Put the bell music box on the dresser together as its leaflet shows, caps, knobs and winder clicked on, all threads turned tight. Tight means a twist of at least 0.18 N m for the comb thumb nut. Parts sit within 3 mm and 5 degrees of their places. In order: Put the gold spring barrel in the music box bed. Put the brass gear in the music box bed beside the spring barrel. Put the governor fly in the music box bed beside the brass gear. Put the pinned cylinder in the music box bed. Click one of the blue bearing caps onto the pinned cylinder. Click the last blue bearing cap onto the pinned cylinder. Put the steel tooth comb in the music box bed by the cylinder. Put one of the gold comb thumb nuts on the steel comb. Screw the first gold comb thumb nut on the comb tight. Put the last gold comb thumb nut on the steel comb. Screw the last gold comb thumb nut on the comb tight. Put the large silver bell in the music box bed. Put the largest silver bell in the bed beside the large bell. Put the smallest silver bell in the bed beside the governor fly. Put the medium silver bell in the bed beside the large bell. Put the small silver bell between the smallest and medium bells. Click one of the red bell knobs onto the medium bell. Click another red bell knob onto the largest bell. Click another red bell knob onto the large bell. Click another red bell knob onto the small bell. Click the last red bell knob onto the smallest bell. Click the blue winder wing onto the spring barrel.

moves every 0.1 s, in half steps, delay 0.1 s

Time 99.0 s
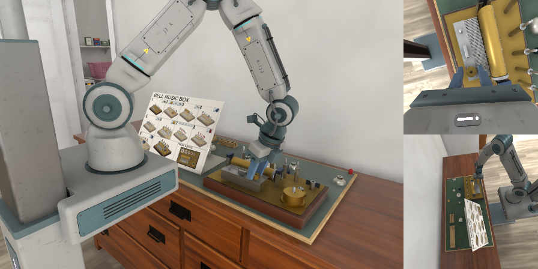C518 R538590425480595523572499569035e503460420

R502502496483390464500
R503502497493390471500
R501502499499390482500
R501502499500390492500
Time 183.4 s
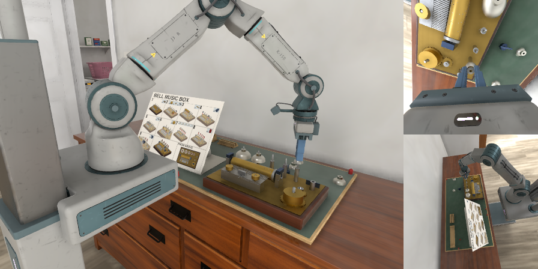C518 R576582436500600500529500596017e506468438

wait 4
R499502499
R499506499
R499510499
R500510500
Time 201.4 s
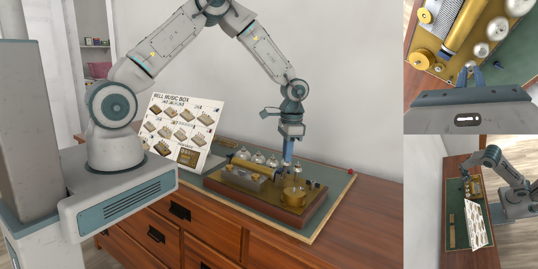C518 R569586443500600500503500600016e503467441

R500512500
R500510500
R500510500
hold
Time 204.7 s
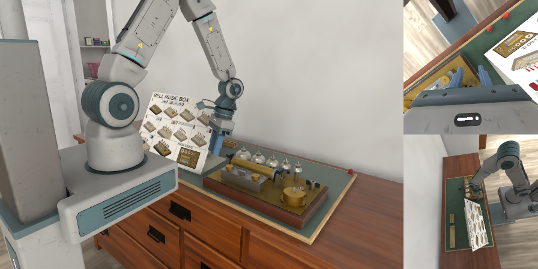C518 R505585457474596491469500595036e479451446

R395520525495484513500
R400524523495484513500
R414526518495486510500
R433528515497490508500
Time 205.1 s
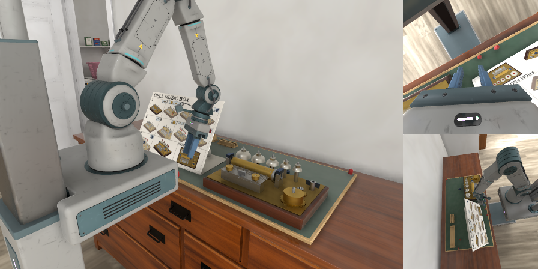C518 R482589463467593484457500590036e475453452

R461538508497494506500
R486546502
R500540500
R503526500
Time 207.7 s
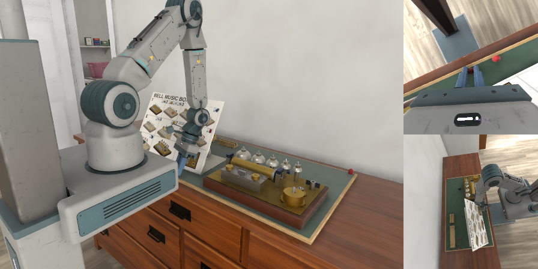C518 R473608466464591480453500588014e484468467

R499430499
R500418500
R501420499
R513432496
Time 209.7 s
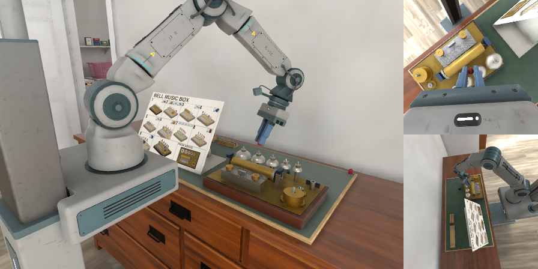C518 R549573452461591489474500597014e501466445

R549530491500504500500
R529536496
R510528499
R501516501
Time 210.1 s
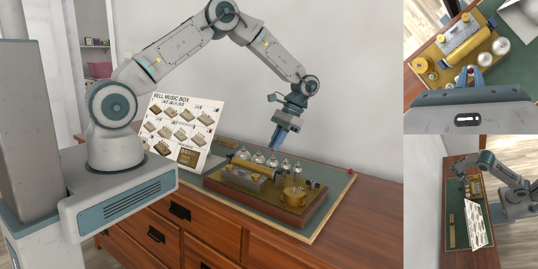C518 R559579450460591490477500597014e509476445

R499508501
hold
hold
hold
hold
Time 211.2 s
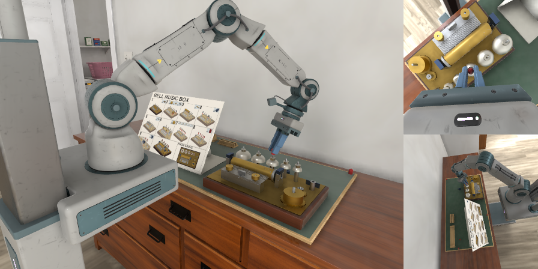C518 R559582450460591490477500597014e510478445

R501512501
R501512501
R501508501
hold
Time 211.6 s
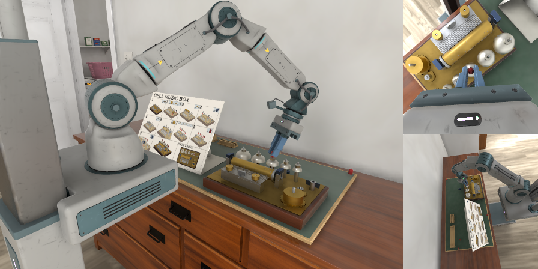C518 R559584450460591490477500597014e511479445

R500500500
hold
hold
hold
hold
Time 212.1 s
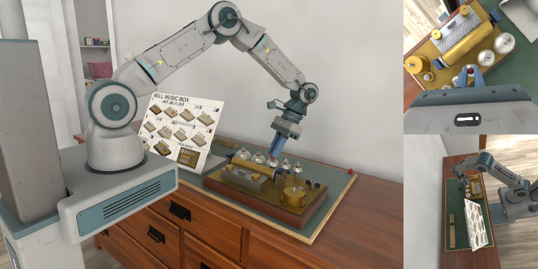C518 R559585450460591490477500597014e511479445

hold
R497514500
R497526500
R496526501
R496524501
R499512501
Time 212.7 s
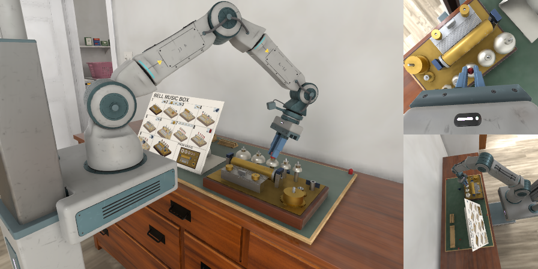C518 R559585450460591490477500597014e512479445

R501502501
R501500501
hold
hold
R501500501500500500522
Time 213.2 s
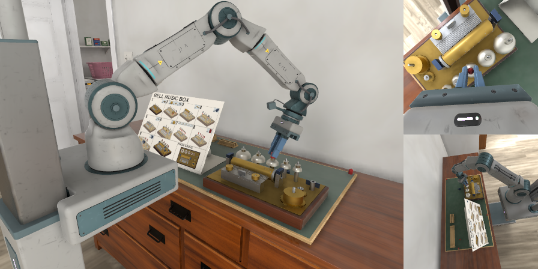C518 R559585450460591490477500597014e511479445

hold
hold
hold
R500490500
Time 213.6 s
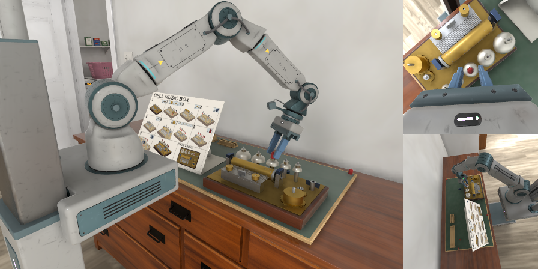C518 R559585451460591490477500597036e511479445

R500474500
R497456503
R494444508
R489452524500502500500
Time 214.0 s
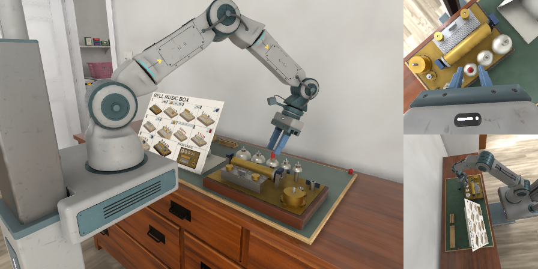C518 R559580451460591490477500597036e510476445

R481472544501506499500
R470492565501508499500
R459506583500508497500
R454514593500510497500
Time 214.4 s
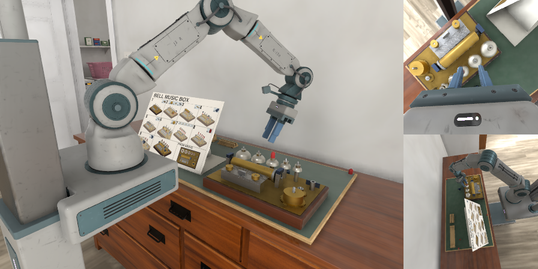C518 R555573460461592492480500598036e505472447

R451516595500510497500
R450516594500510497500
R447516594501512499500
R446516592501512499500
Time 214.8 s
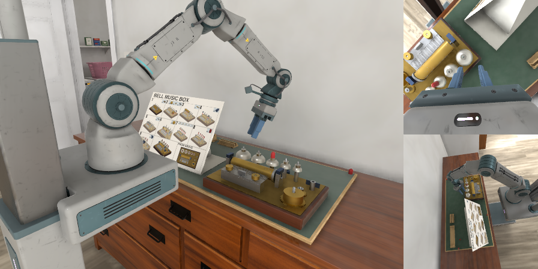C518 R544576480463593495487501599036e499472455

R446518592500510497500
R445518591500510497500
R445516591500510497500
R443516589502510496500
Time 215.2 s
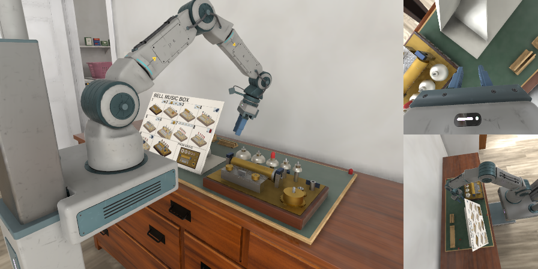C518 R533580500464593498496501600036e493473464

R440516589502512496500
R438518586501512499500
R438518586501510499500
R438518586500510497500
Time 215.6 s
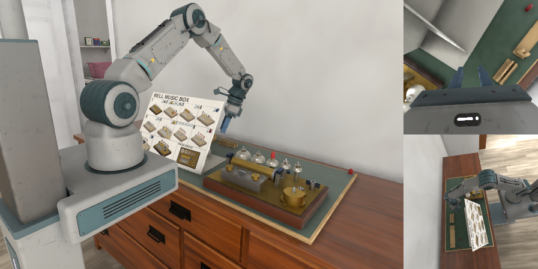C518 R520584520466594501504500600036e486476472

R434516585500510497500e455522543
R432518583500510497500
R434518582500512497500
R432516580500512497500
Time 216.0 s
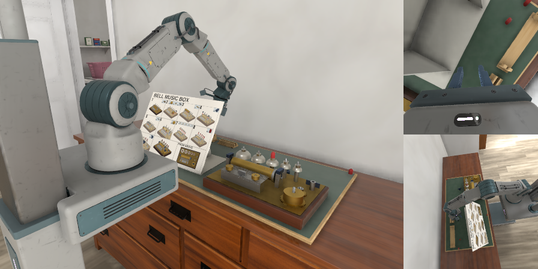C518 R506587538468595503511500599036e477481481

R430516580500510497500
R428518579500510497500
R428518579500510497500
R428516576500510497500
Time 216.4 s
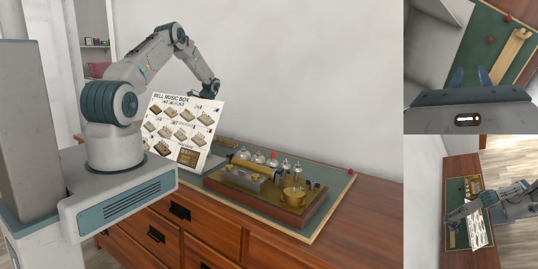C518 R491591556471595505520501598036e468488489

R430516572500510497500
R440522559501508499500
R457530542501506499500
R476532524
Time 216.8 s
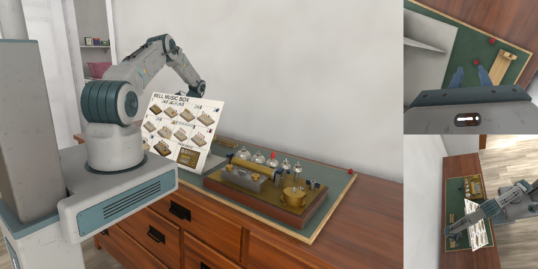C518 R476595571473596507526500596036e460497496

R491526511
R497514503
R500506500
hold
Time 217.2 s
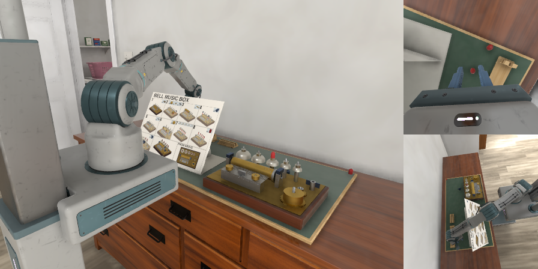C518 R473601574474596508528500596036e458502498

hold
hold
R506508500
R511520501
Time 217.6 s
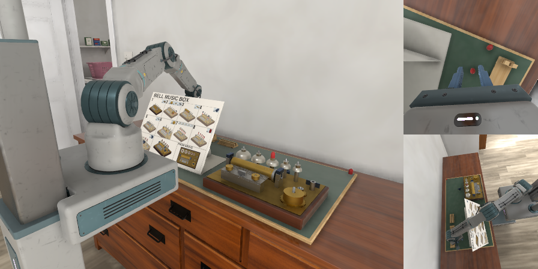C518 R473601574474596508528500596036e459503498

R513530502
R510536502
R504532502
R500522500
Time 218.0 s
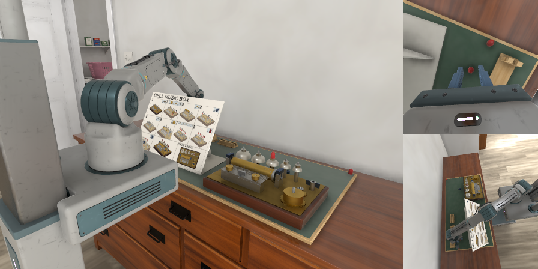C518 R475608575473596508528500596036e460508499

R500510500
hold
hold
hold
R500498500500502500464
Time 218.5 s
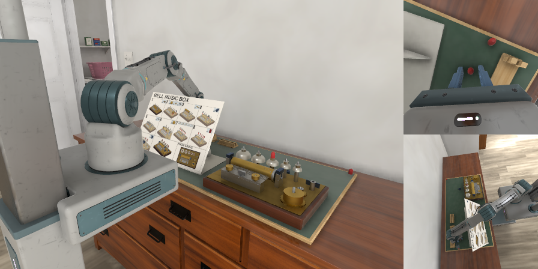C518 R475610575473596508528500596036e461510499

hold
R500500500500500500500
hold
R501490499
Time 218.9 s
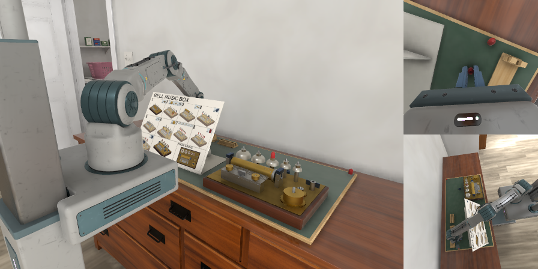C518 R475610575474596508528500596014e461510499

R501474499
R512460489
R531460472
R552464453
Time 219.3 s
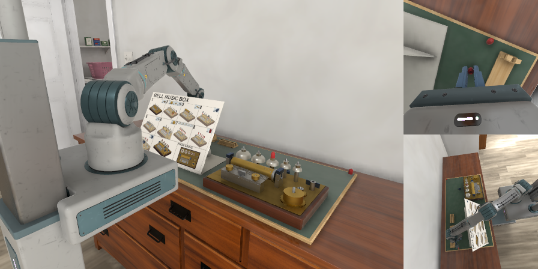C518 R477604573474596508528500596014e461506498

R570470437
R579472429
R582472423
R580472422e531454466
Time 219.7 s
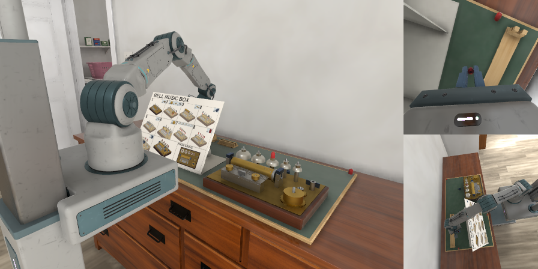C518 R492598560473596508528500596014e468494492

R579472420
R577472422
R576472420
R573472417
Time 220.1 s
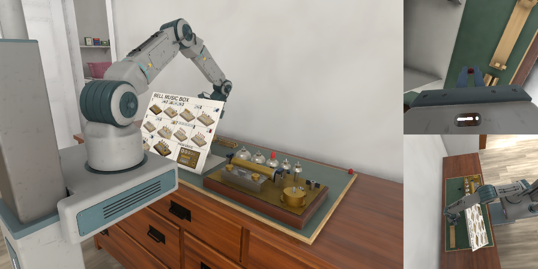C518 R509591542473596508528500596014e476485485

R569472416
R567474413
R564474410
R561472407
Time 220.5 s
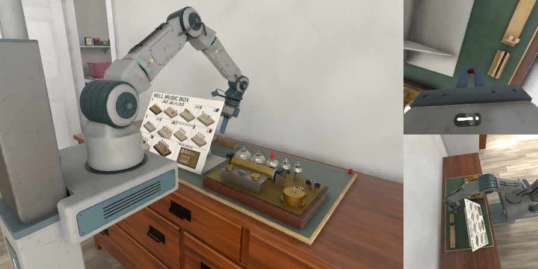C518 R524586524473596508528500596014e483477475

R557472405
R549472402
R543472399
R532472395
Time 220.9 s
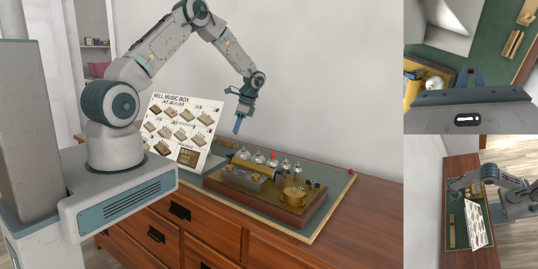C518 R535579503473596508528500596014e489471465

R521474392
R508478398
R497484411
R489500432
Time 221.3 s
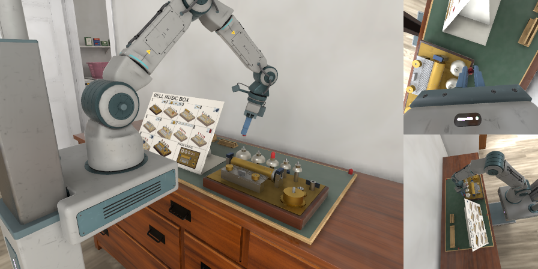C518 R539574480473596508528500596014e490463454

R488524451
R493536471
R496532490
R499518499
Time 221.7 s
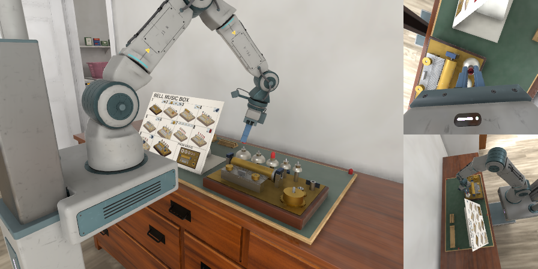C518 R537579471473596508528500596014e491461450

hold
hold
R500500500
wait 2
R500502500
R503504500
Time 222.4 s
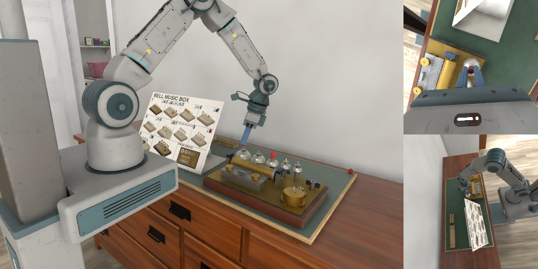C518 R537581471473596508528500596014e492462450

R503506500
R501508501
R500510500
R500512500
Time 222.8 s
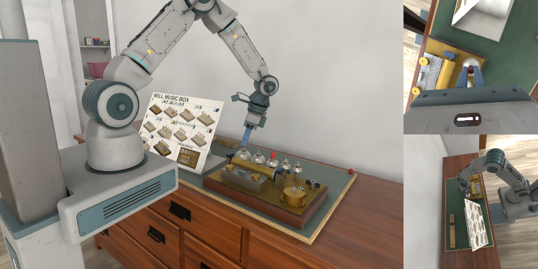C518 R537582471473596508528500596014e493463450

R500500500
hold
hold
hold
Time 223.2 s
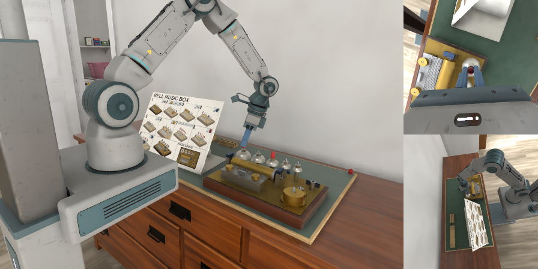C518 R537582471473596508528500596014e493463450

hold
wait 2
R501500499
R503502500
hold
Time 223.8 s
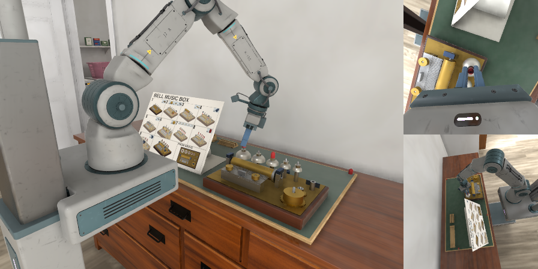C518 R537582471473596508528500596014e493463450

R503504500
R503506500
R503510500
R503512500
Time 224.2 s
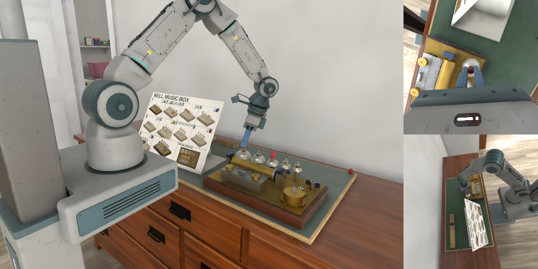C518 R537583471473596508528500596014e493463451

R503510500
R500500500500500500500
hold
hold
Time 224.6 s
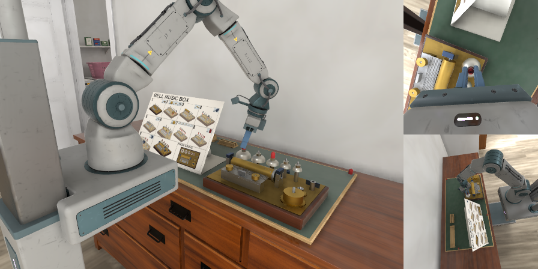C518 R537584471472596508528500596014e494464451

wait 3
R503504500
R500516500
R500528500
R499530501499500499500
